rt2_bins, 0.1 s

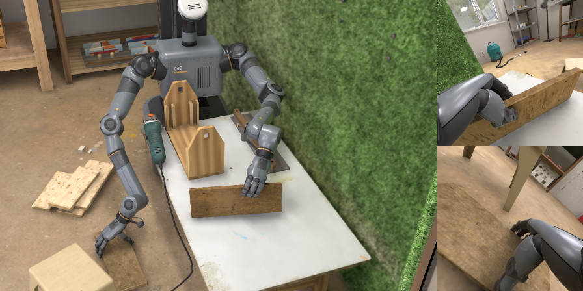R 585 -440 15, 1 0 -100, 25 -97 1, 96, tips 19 -29 114, 30 111 120, 6 109 124, -18 108 120. L 798 47 414, 4 -38 -92, -95 29 -16, 10, tips 17 -31 124, 25 -58 124, 6 -57 124, -13 -56 121. Base. Camera 2217 -430 1711, -78 21 -59, 25 97 1

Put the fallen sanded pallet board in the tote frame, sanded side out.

0 124 124 128 127 128 130 0 127 128 128 128 128 128 128 128 128 128 128 127 128 128 128 128 128 128 255 128 128 128 128 128 128 128 128 128 128 128 128 128 128 128
